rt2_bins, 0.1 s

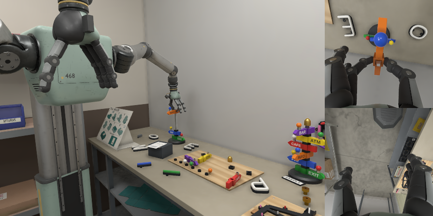R 444 -195 486, 0 0 -100, 0 100 0, 126, tips 0 -75 145, 23 74 147, 0 74 147, -23 74 147. L -53 853 254, 1 8 -100, -99 15 0, 17, tips 0 17 144, 23 -77 145, 0 -18 146, -23 -77 146. Base. Camera 880 -448 485, -63 77 -13, 78 63 -4

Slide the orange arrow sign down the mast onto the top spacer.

0 128 128 128 128 128 128 0 128 128 128 128 128 128 128 128 128 128 128 128 128 127 121 142 126 128 249 128 129 129 128 128 128 128 126 130 128 128 128 128 128 128
